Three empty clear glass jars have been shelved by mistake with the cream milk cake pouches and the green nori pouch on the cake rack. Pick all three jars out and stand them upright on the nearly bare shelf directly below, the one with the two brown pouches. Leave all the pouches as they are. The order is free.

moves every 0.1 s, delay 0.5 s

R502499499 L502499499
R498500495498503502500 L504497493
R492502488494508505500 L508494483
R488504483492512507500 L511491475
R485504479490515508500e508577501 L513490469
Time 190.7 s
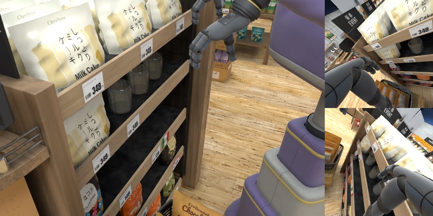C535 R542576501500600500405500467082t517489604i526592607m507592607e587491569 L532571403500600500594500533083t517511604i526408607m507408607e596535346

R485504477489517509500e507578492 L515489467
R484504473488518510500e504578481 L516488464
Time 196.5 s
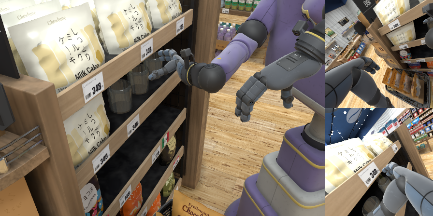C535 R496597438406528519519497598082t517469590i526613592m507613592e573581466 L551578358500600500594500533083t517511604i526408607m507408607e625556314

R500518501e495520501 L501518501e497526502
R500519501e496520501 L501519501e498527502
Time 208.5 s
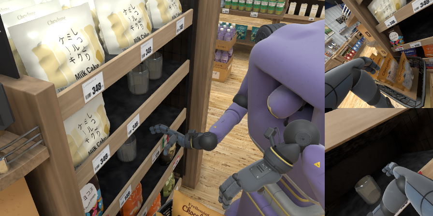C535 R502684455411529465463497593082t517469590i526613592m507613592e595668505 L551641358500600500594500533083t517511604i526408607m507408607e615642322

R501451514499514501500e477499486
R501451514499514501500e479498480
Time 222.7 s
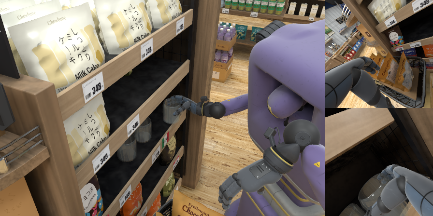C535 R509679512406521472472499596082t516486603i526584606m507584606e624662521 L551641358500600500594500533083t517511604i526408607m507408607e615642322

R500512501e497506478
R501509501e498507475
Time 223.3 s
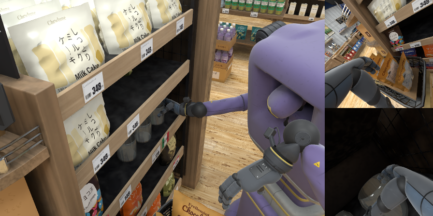C535 R496688517408521467466498594082t517486603i526584606m507584606e615666512 L551641358500600500594500533083t517511604i526408607m507408607e615642322

R501498501t500517504i500485500m500490500
Rt500503501i500497500m500498500
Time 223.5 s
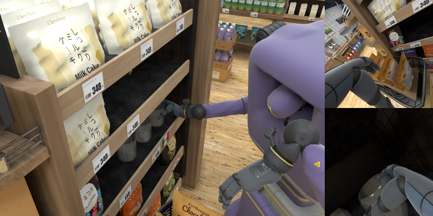C535 R496690517408521467466499594082t517486603i526584606m507584606e615667509 L551641358500600500594500533083t517511604i526408607m507408607e615642322

R502498501t500498499i500502500m500502500
R502497500t500495497i500504500m500504500
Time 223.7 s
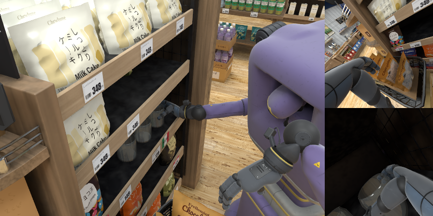C535 R496690517408521467466498594082t517486603i526584606m507584606e615667509 L551641358500600500594500533083t517511604i526408607m507408607e615642322

R502497500t500493496i500512498m500512498
R503497501t499486490i500524488m500524488
R509496504501500497500t500486488i500524485m500523486
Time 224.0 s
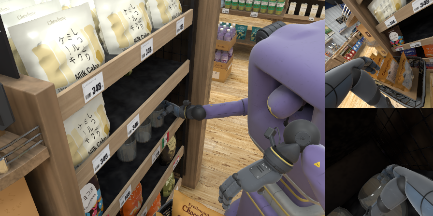C535 R496690517408521467466499594082t517487603i526584606m507584606e615667509 L551641358500600500594500533083t517511604i526408607m507408607e615642322

R518495506502500494500t500491491i500516488m500515489
R528494503503499492500m500507494
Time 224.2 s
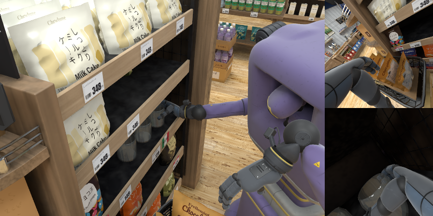C535 R496690517408521467466499594082t517485603i526586606m507586606e615667509 L551641358500600500594500533083t517511604i526408607m507408607e615642322

R536492499503499491500i500502498
R539490491503500492500e532483517
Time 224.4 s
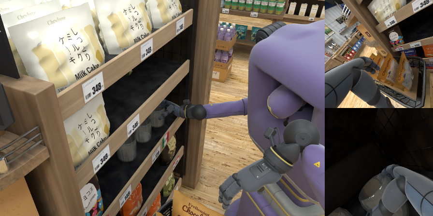C535 R496690517408521467466499594082t517481600i526592605m507592605e616667509 L551641358500600500594500533083t517511604i526408607m507408607e615642322

R539489484502500494500e532485506
R539489481501500495500e532486498
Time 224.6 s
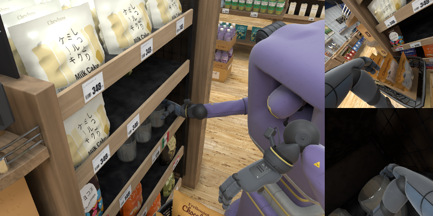C535 R499689519409525468467499594082t517471592i526609595m507609595e620665514 L551641358500600500594500533083t517511604i526408607m507408607e615642322

R538489481502500495500e532485494
R537489482502500496500e530484492
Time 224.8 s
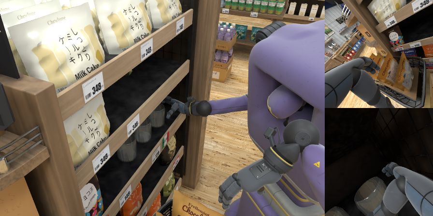C535 R506688519411531468466498594082t517469590i526613592m507613592e627661519 L551641358500600500594500533083t517511604i526408607m507408607e615642322

R535490483501500496500e526483499
R527492487501500497500e516485508
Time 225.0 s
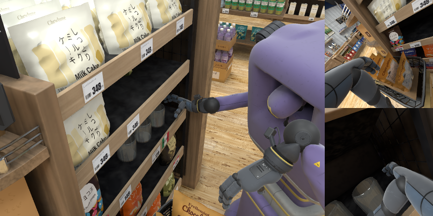C535 R514685517413537469466498594082t517469590i526613592m507613592e634658521 L551641358500600500594500533083t517511604i526408607m507408607e615642322

R518494491501500498500e507489512
R509497496
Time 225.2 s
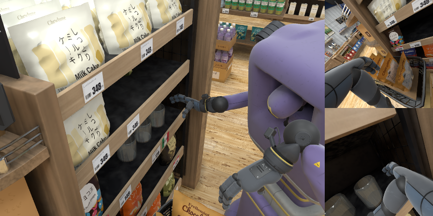C535 R523683512414541469466499594082t517469590i526613592m507613592e641654520 L551641358500600500594500533083t517511604i526408607m507408607e615642322

R503499499
hold
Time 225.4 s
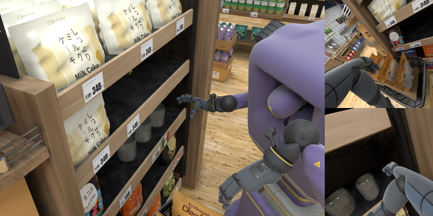C535 R531681508415544470466499594082t517469590i526613592m507613592e648650519 L551641358500600500594500533083t517511604i526408607m507408607e615642322

hold
hold
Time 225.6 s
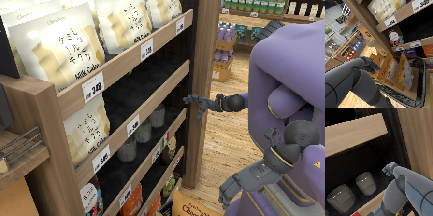C535 R536680506416547471466498594082t517469590i526613592m507613592e650648522 L551641358500600500594500533083t517511604i526408607m507408607e615642322

hold
hold
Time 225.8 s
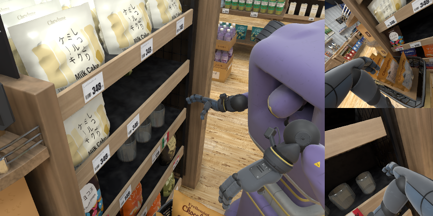C535 R538679505417547471466499594082t517469590i526613592m507613592e650647522 L551641358500600500594500533083t517511604i526408607m507408607e615642322

hold
hold
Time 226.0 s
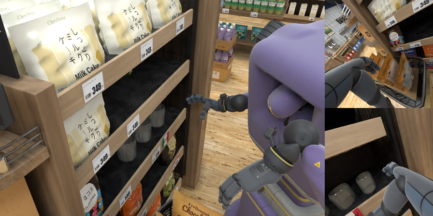C535 R538680505417547471466499594082t517469590i526613592m507613592e650647522 L551641358500600500594500533083t517511604i526408607m507408607e615642322

hold
hold
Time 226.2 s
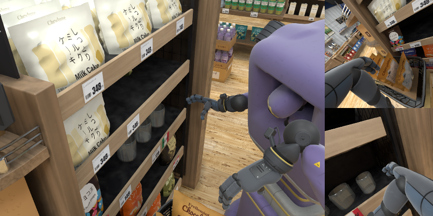C535 R538680505417547471466499594082t517469590i526613592m507613592e650647522 L551641358500600500594500533083t517511604i526408607m507408607e615642322

hold
hold
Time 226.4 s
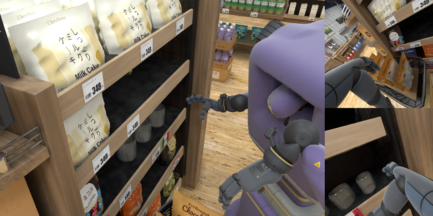C535 R538680505417547471466499594082t517469590i526613592m507613592e650647522 L551641358500600500594500533083t517511604i526408607m507408607e615642322

hold
hold
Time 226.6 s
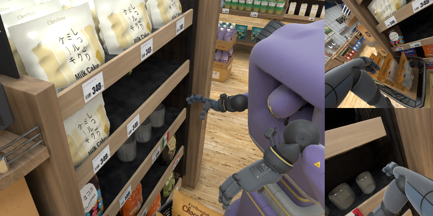C535 R538680505417547471466499594082t517469590i526613592m507613592e650647522 L551641358500600500594500533083t517511604i526408607m507408607e615642322

done
